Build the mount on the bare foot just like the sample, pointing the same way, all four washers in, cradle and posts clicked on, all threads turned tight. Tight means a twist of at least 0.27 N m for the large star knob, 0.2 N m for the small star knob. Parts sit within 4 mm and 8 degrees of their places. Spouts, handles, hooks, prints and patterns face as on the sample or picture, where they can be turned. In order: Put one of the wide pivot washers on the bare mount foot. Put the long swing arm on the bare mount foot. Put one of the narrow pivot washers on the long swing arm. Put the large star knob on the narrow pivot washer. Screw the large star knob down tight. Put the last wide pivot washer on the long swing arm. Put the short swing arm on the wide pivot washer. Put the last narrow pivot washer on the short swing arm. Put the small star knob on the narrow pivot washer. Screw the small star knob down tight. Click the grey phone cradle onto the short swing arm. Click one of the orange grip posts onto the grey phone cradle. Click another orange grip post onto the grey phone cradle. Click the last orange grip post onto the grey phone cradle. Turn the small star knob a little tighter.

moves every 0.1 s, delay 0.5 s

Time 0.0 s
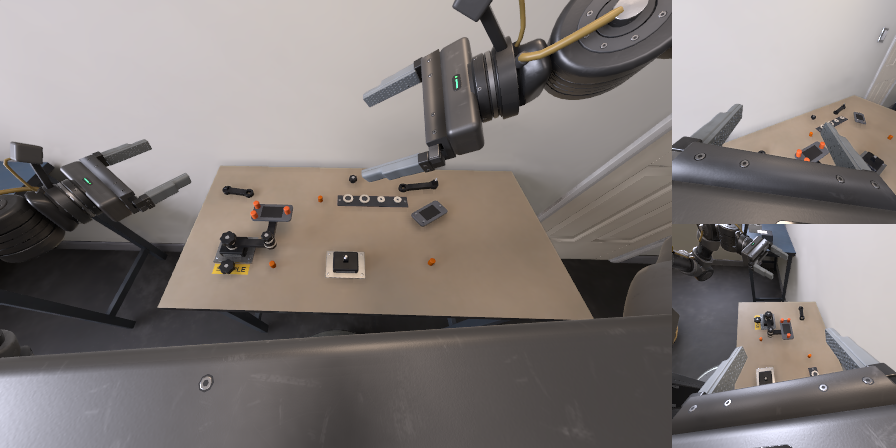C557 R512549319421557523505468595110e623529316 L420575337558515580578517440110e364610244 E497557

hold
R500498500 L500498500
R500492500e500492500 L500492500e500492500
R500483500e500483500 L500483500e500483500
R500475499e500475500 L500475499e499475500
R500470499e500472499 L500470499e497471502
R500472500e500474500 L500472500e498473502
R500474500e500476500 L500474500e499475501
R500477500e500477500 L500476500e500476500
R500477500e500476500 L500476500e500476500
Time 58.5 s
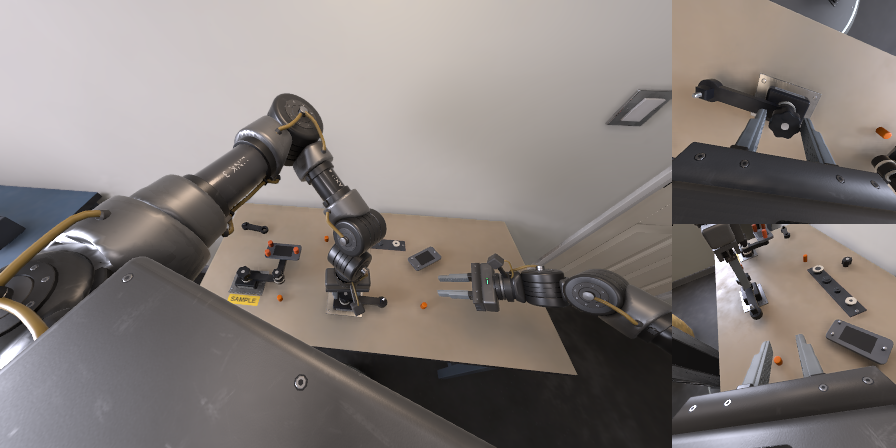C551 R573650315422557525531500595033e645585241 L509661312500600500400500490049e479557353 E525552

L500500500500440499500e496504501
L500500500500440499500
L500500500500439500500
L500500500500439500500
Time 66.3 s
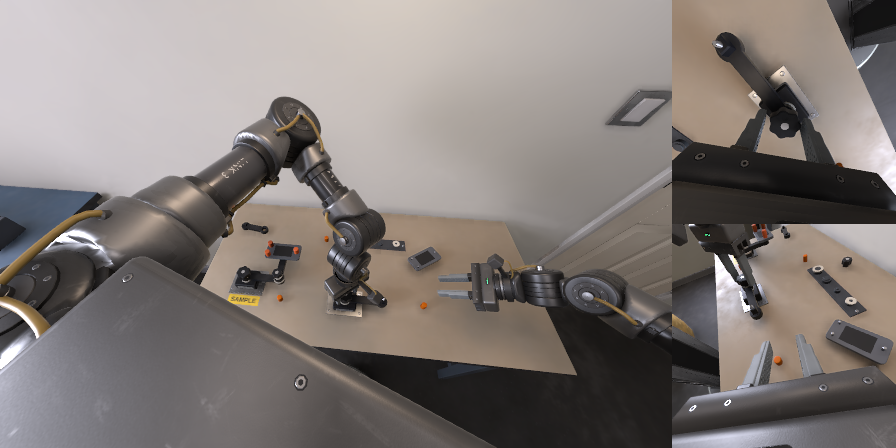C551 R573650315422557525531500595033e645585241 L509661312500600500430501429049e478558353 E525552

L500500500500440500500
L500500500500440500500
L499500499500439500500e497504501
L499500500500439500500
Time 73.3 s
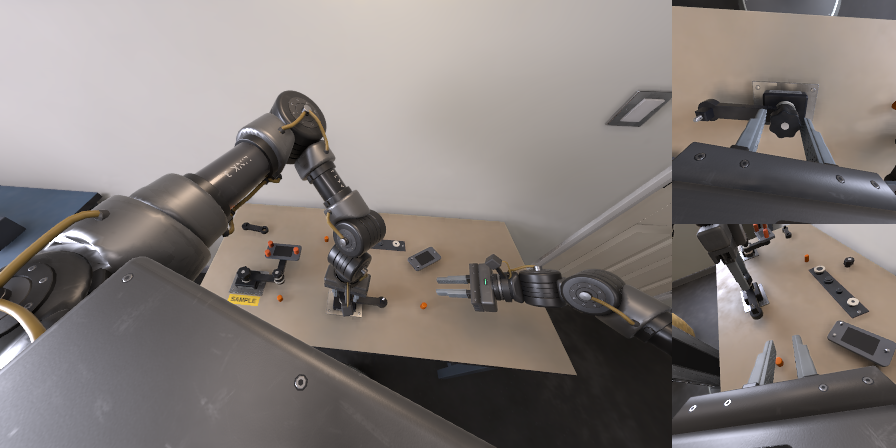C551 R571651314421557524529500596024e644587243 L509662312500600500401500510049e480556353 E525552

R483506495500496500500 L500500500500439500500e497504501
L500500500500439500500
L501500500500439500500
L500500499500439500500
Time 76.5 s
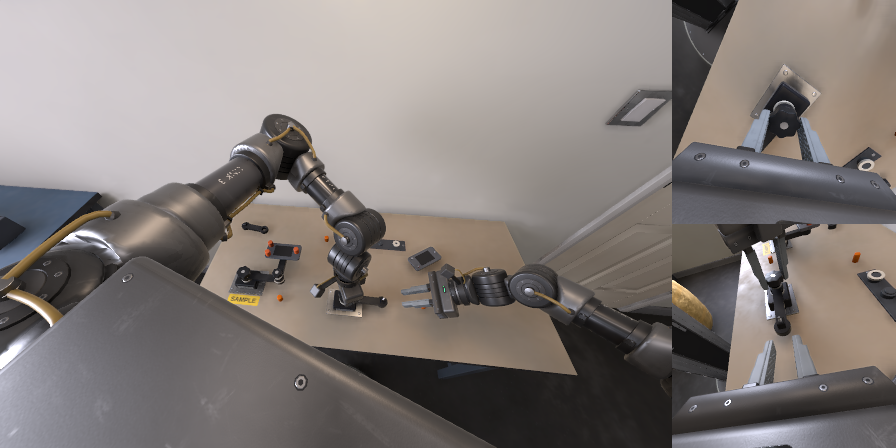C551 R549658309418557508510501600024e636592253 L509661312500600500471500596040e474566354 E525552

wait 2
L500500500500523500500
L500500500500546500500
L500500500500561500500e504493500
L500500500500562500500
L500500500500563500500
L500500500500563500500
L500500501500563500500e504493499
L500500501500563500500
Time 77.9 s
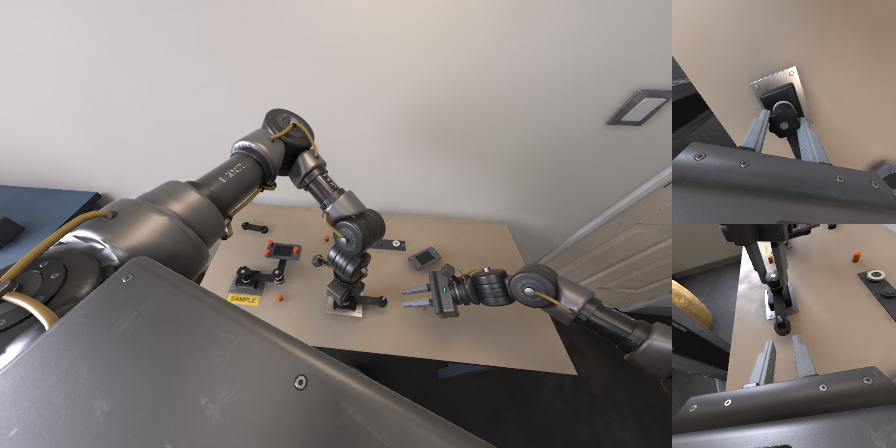C551 R549657309418557508510500600024e636592253 L509661312500600500578500562040e476562354 E525552

L501500501500563500500
L501500501501563500500e507492498
L501500501501563500500
L501500501501563500500
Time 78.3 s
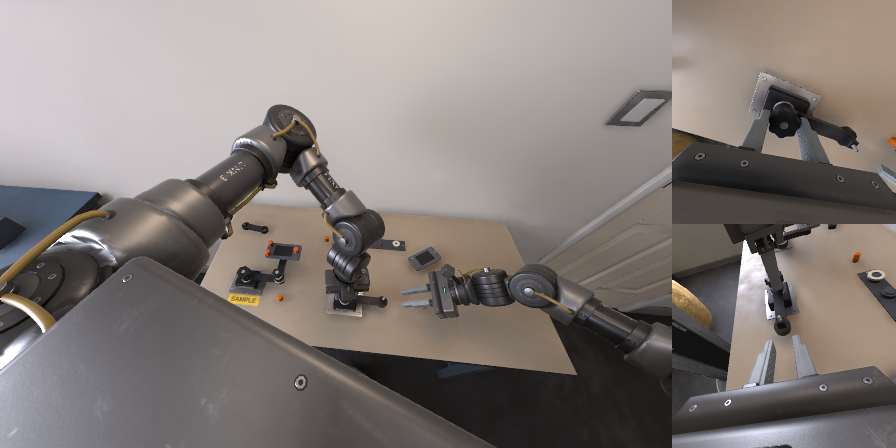C551 R549658309418557508510500600024e636593253 L509662312500600500600500496040e476561354 E525552

L502500501501563500500
L502500500501563500500e507494498
L502500500501563500500e503498500
L502500500501563500500e500503500
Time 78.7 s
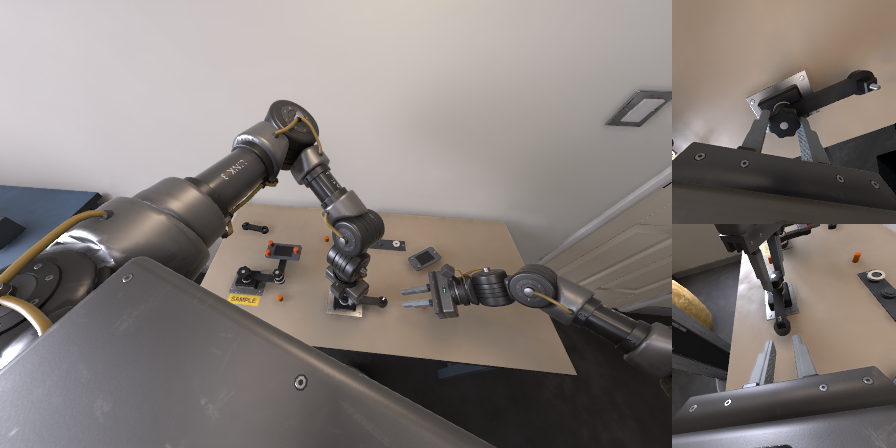C551 R549658309418557508510500600024e636593253 L509662312500600500564500423040e478559353 E525552

L502500500501563500500
L502500500500563500500
L501500500500563500500
L501500499500562500500
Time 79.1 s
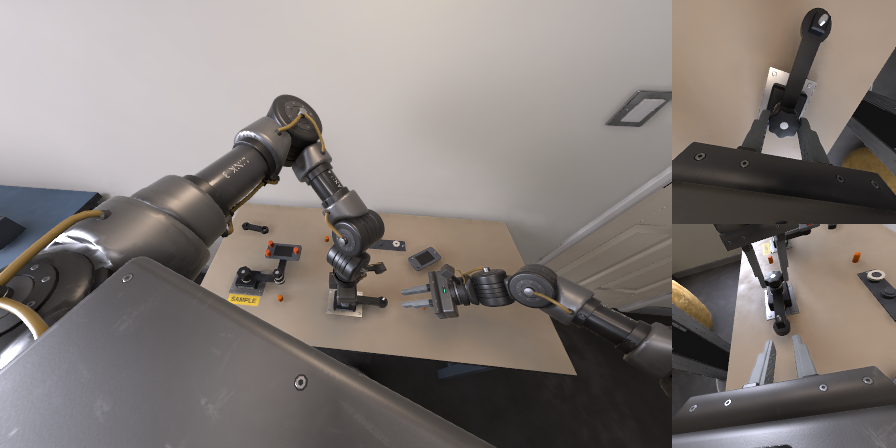C551 R549658309418557508510501600024e636593253 L509662312500600500487500401040e480556353 E525552

L501500499500552500500
L501500499500540500500e506494498
L501500499500523500500
L501500499500510500500
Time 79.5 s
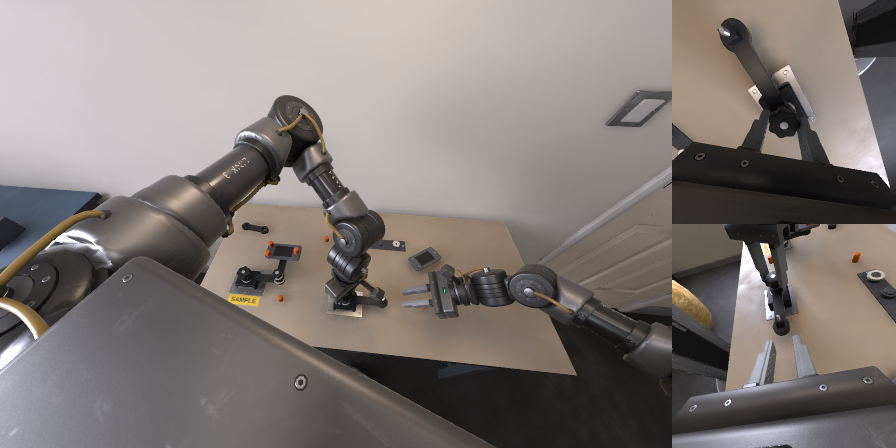C551 R549658309418557508510500600024e636593253 L509662313500600500413500450040e480557353 E525552

hold
hold
L500500500
hold
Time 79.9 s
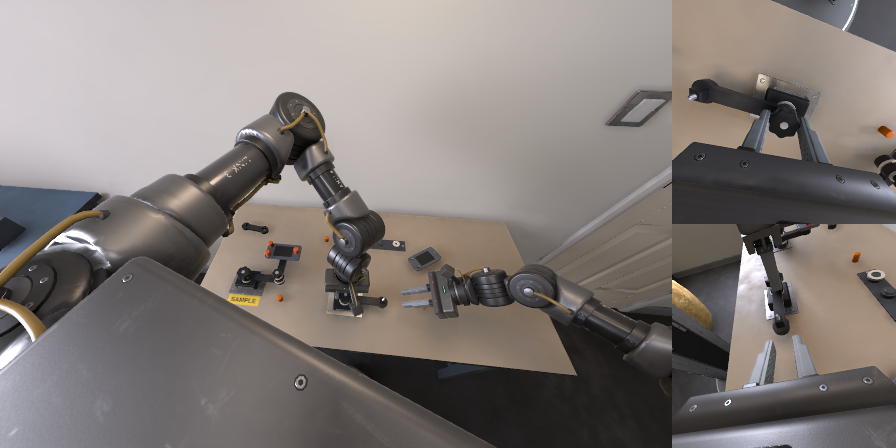C551 R549658309418557508510501600024e636593253 L509662312500600500401500512040e482554352 E525552

hold
hold
L500500500500500500510
L500500500500500500509
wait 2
R499500500 L500500500500498500500
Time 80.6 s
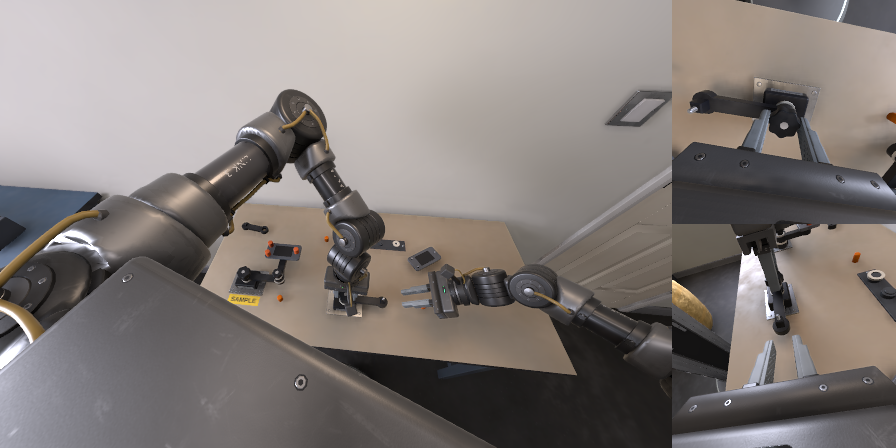C551 R549658309418557508510501600024e636593253 L509662313500600500401500516040e481554352 E525552

R494501500 L500500499500483500500
R487502501 L500500499500462500500
R479504501 L500500499500446499500
R475505502501500499500 L500500500500441499500e495505502
R475505502 L500500500500441500500
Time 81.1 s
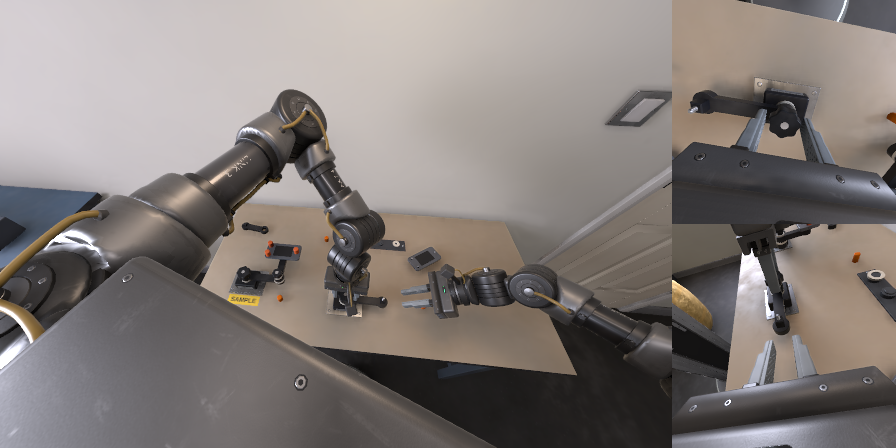C551 R549658309418557508510501600024e636593253 L509662313500600500401500516049e481554352 E525552

R477505502 L500499500500441500500
R482505501 L500499500500441500500
R485505501 L500500500500440500500
R491504501 L500501500500440500500e498505500
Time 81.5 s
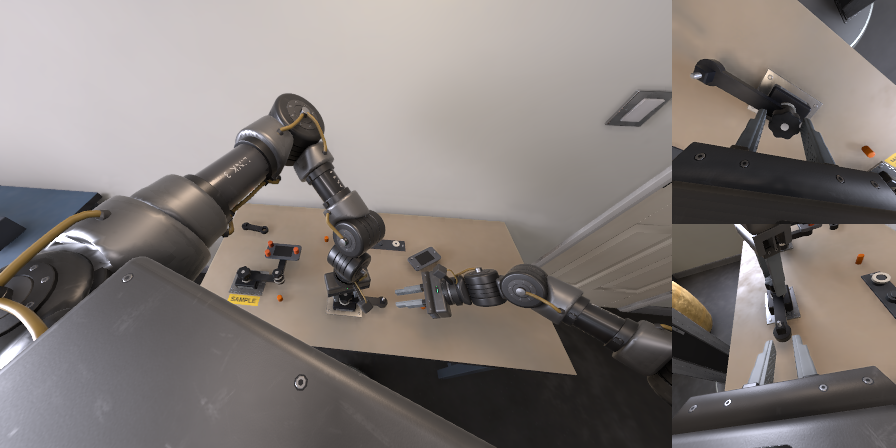C551 R543659309418557508510501600024e634594255 L509662312500600500405500467049e480556353 E525552

L500500500500441500500
L500500500500441500500
L500500499500441500500
L500500500500442500500
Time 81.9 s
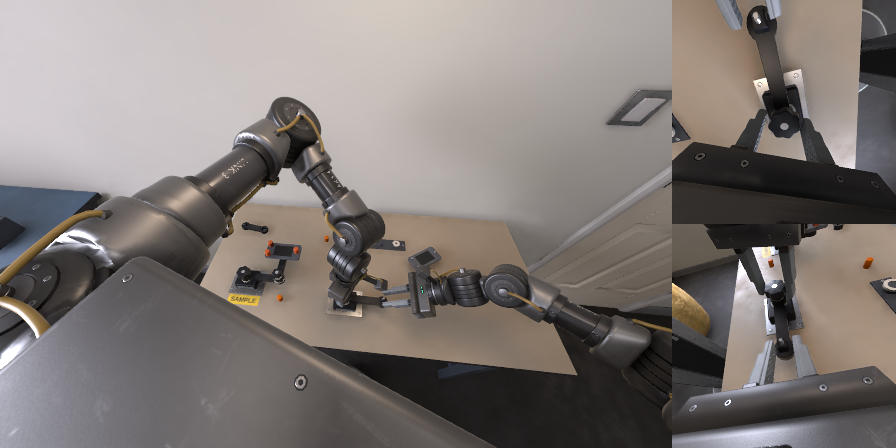C551 R535661310419558508510500600024e628598258 L509662312500600500465500406049e478559353 E525552

L500500500500441500500e498504500
L500500500500441500500
L500500500500441500500
L500500500500441500500
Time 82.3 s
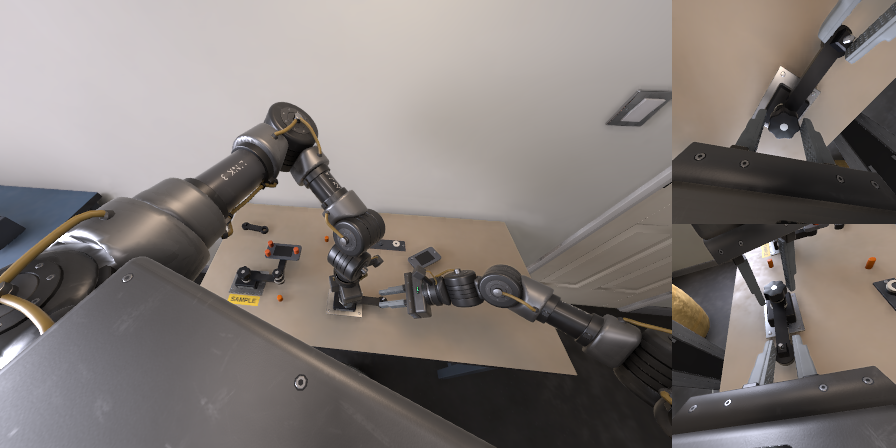C551 R534662310419558508510500600024e628599259 L509662312500600500531500405049e477560354 E525552

L500500500500441500500e498506499
L499500500500440500500
L500500500500440500500
L500500499500441500500e499505499
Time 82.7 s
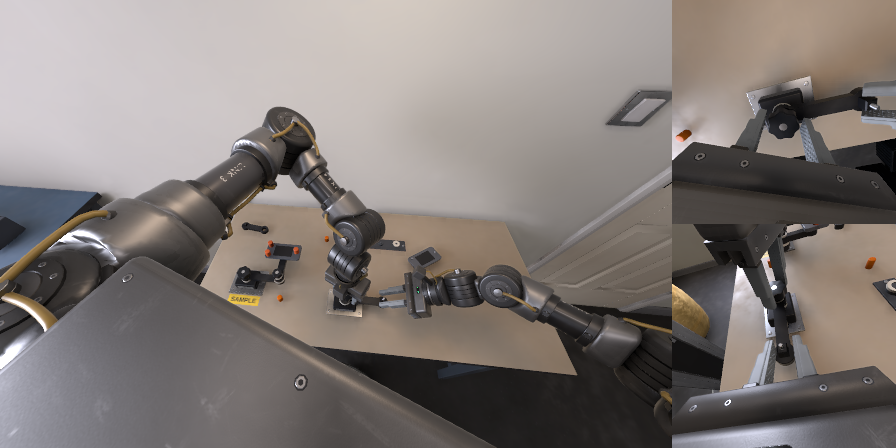C551 R534662310419558508510500600024e628599259 L509662312500600500593500462049e475563354 E525552

L500500499500442500500
L500500500500449500500
L500500500500458500500
L500499501500474500500
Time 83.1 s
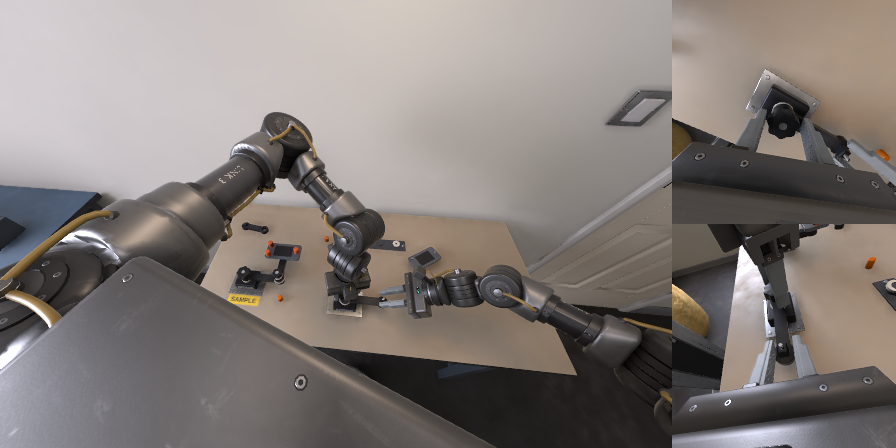C551 R534662310419558508510500600024e628599259 L509662313500600500596500529049e474565354 E525552

L500500500500488500500
hold
R500499499500500500483 L500500499500500500480
hold
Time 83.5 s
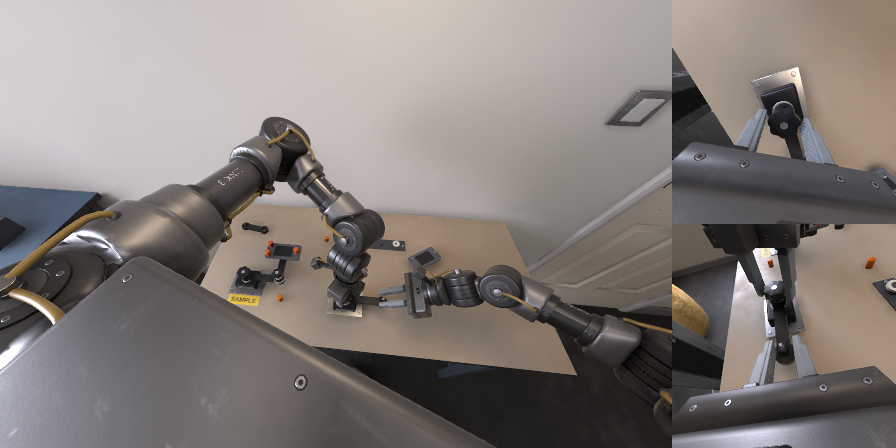C551 R534662310419558508510500600024e628599259 L509662312500600500548500588049e473568354 E525552

R500500500
hold
hold
hold
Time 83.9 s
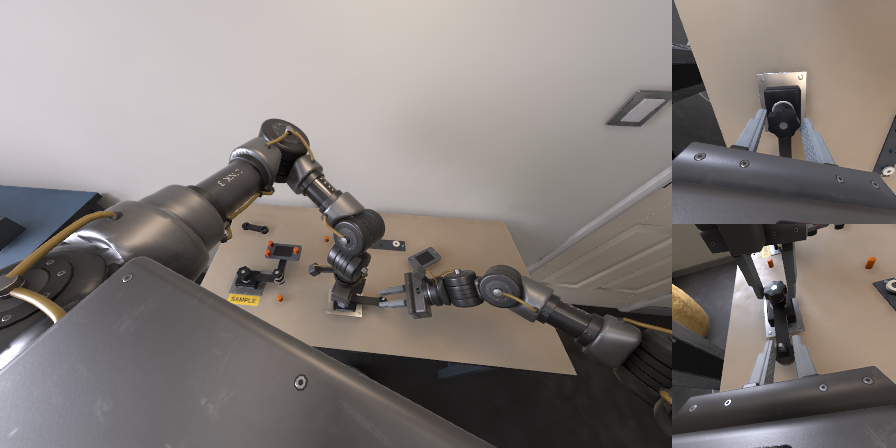C551 R534662310419558508510500600024e628599259 L509662312500600500538500593046e472568354 E525552

hold
hold
R500500501 L500500500500515500500
L500500500500529500500e504495499
L500500501501539500500
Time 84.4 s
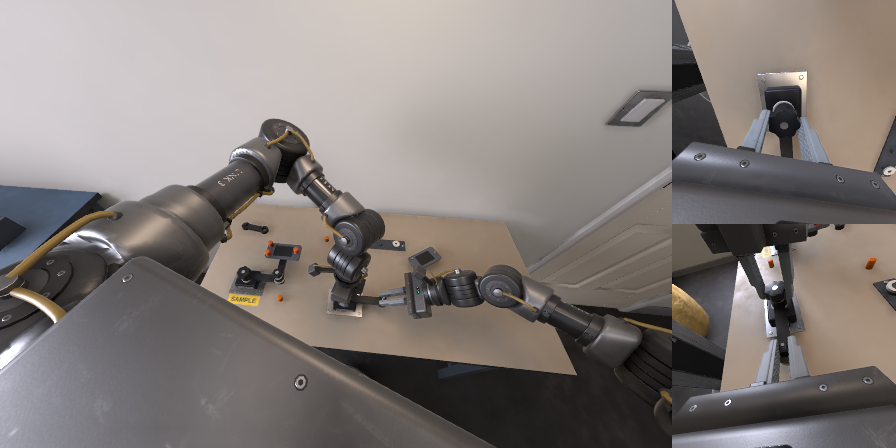C551 R534661310419558508510500600013e628599259 L509662312500600500538500592040e472568354 E525552

R500500501 L500500501501540500500
L500500501501541500500
L500500501501542500500
L500500501500549500500e503494500
L500500501500557500500
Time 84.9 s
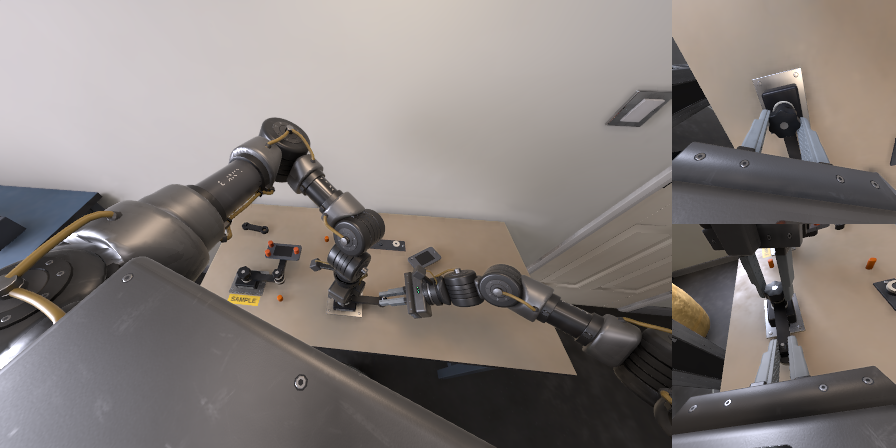C551 R534662310419558508509500600013e628599259 L509662312500600500564500577040e473567354 E525552

L500500501501562500500
L501500501501563500500
L501500501500563500500e506492499
L501500501500564500500
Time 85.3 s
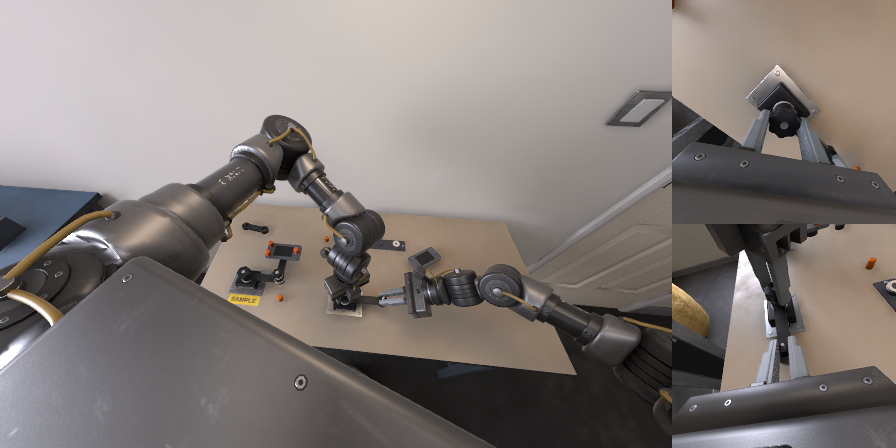C551 R534661310419558508510500600013e628599259 L509662312500600500595500531040e474566354 E525552

L501500501500565500500
L501500501500564500500
L500500500500555500500e505492499
L500500500500543500500
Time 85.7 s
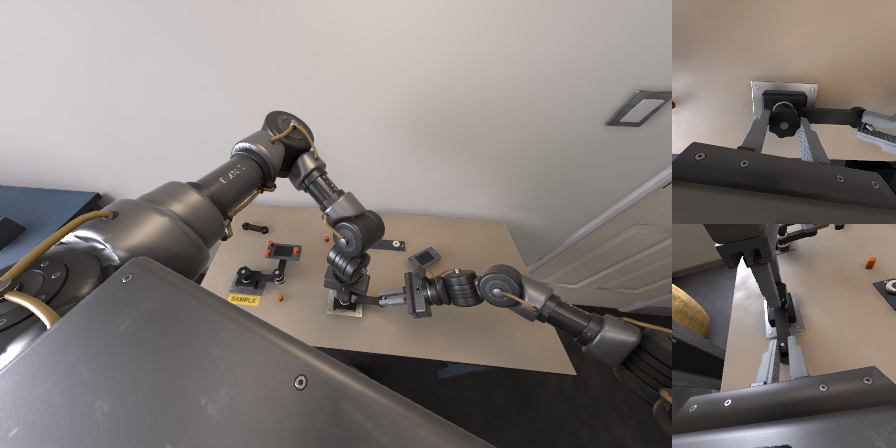C551 R534662310419558508510500600013e628599259 L509662312500600500593500463040e475564354 E525552

L500500500500526500500
L500500500500513500500
hold
hold
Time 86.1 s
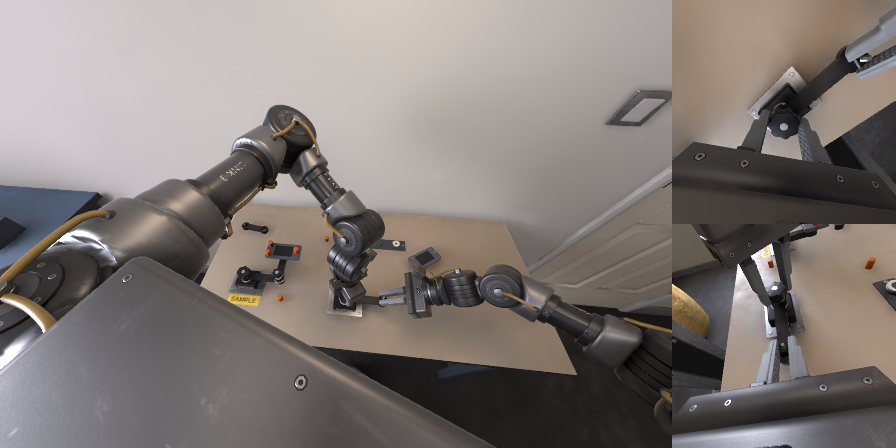C551 R534661310419558508510500600013e628599259 L509662313500600500538500408040e476562354 E525552

hold
L500500500500520500500
L500500500500536500500
L500500500500534500500
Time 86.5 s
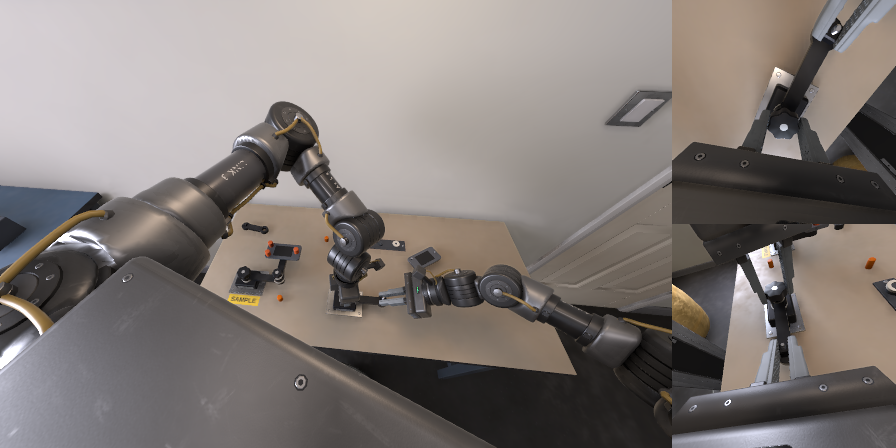C551 R534661310419558508510500599013e628599259 L509662313500600500510500401039e477560354 E525552

L499500500
hold
hold
R500500501500500500512 L499500500500502500510
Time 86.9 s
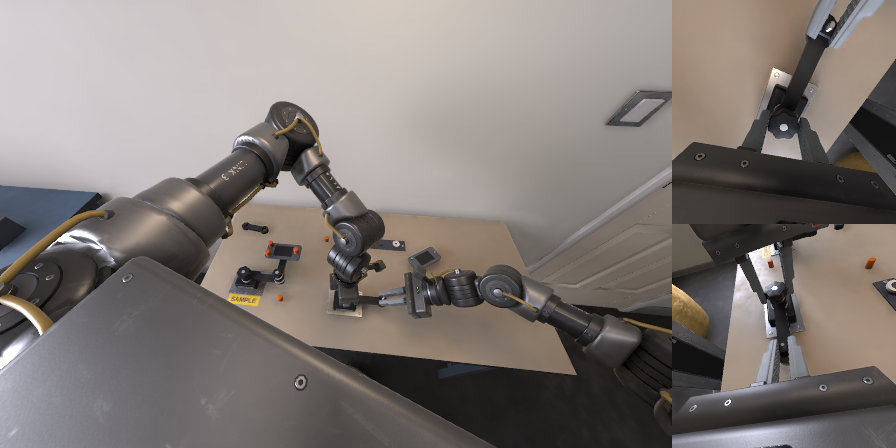C551 R534661310419558508510500599013e628599259 L509662313500600500499500400040e477560354 E525552

hold
hold
hold
hold
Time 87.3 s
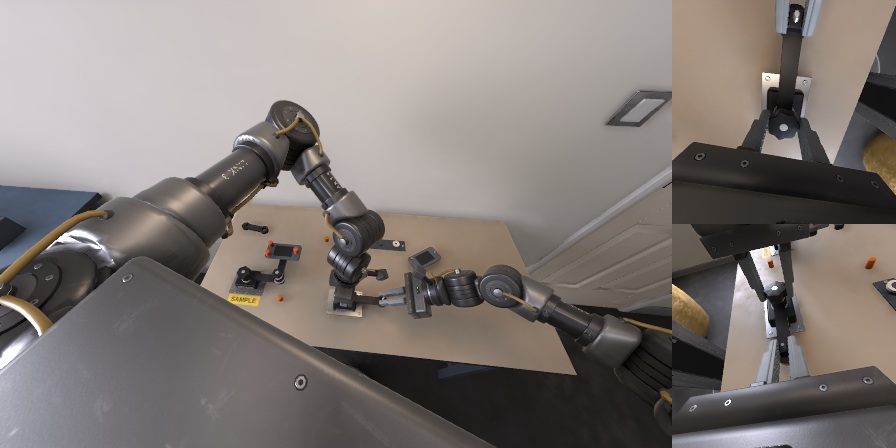C551 R534661310419558508510500600013e628599259 L509662312500600500477500403040e478559353 E525552

hold
R505492499 L500491501
R510482500 L499482503
R516471503500501500500 L496475512
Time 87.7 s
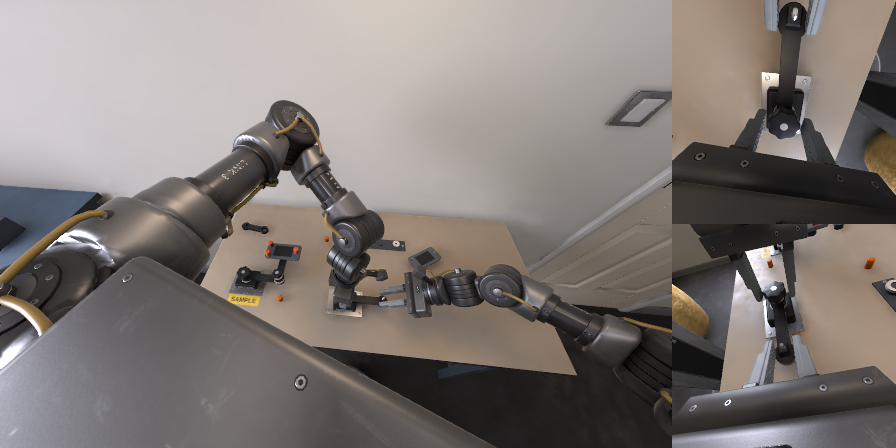C551 R534661310419558508510500599025e628599259 L509662312500600500476500403050e478559353 E525552

R516466507500503500521 L492475522
R510470519500507500500 L487482537
R499480531500510500500 L482492548
R486495544500514500500 L479499555e454489509
R478505553500517500500 L477501557
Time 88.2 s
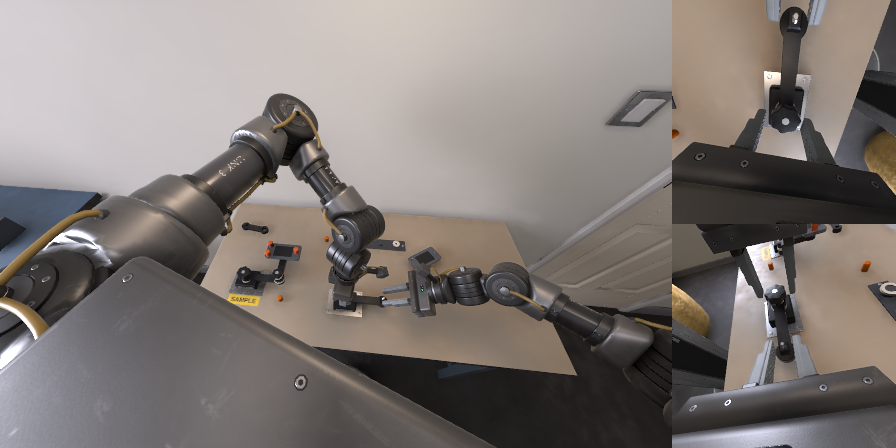C551 R537656310419558509510500599025e631595258 L508657314500600500475500403050e476555354 E525552

R474512556500519501500 L477500556
R473513557500519501500 L476500555501499501500e459500503
R473514556500519500500 L475500553e458506502
R473514557501520499500 L472501552e463505500
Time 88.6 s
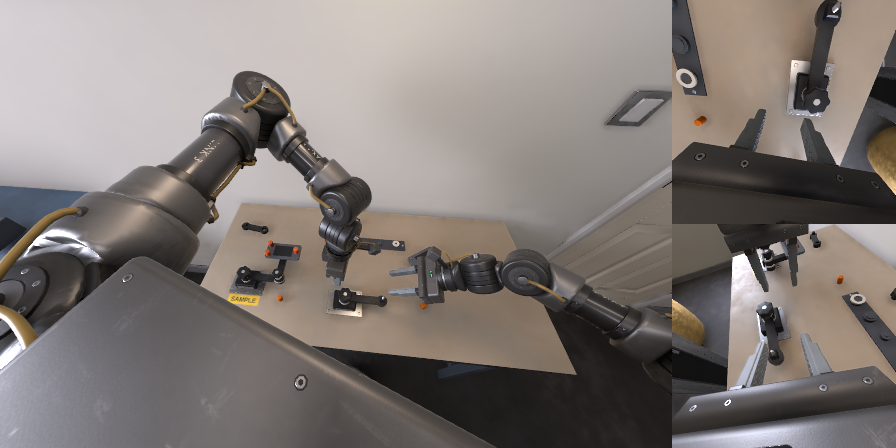C551 R539647318420558516520500598046e633592259 L503652328500600500476500403050e465549358 E525552

R473515557501520499500 L469501553
R474514556500519500500 L469501551
R477513551500517500500 L469500549
R481513541500515500500 L471500544
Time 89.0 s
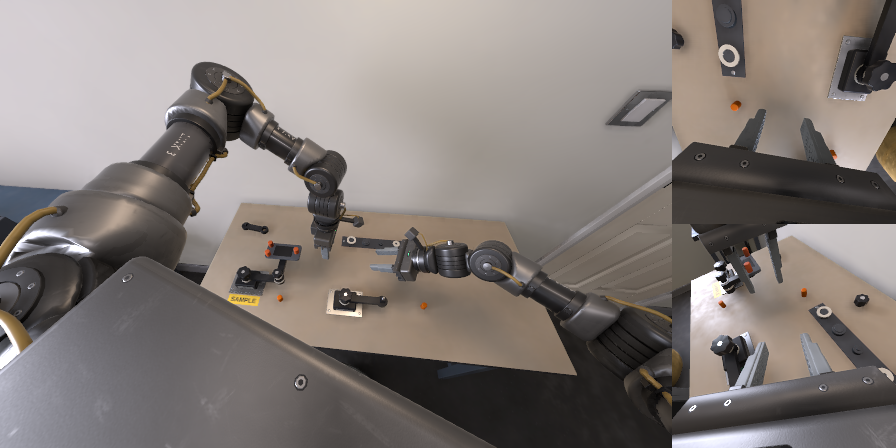C551 R528652342427557536545501589046e618599269 L493653351500600500476500403050e444548360 E525552

R488515526501510500500 L477499534
R494516514501506500500 L484499524
R499513504 L492500512
L498500504500499500500
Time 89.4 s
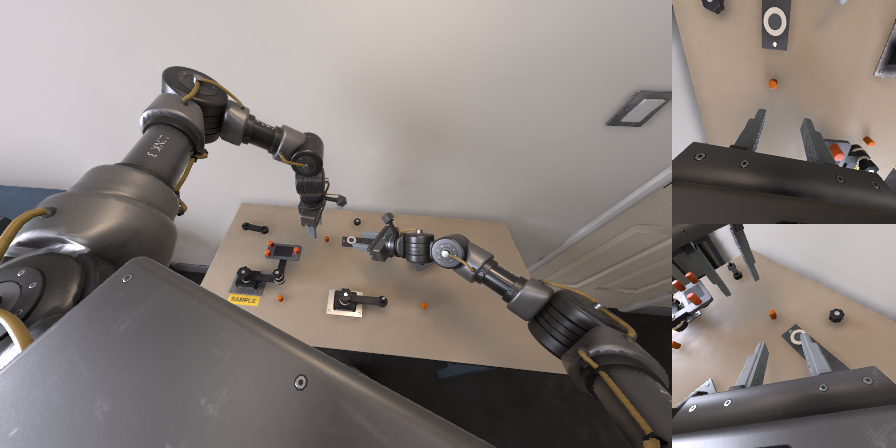C551 R518657363437558553565501576046e600604278 L482653371500600500476500403050e434548359 E525552

hold
hold
hold
R499506500500500499500
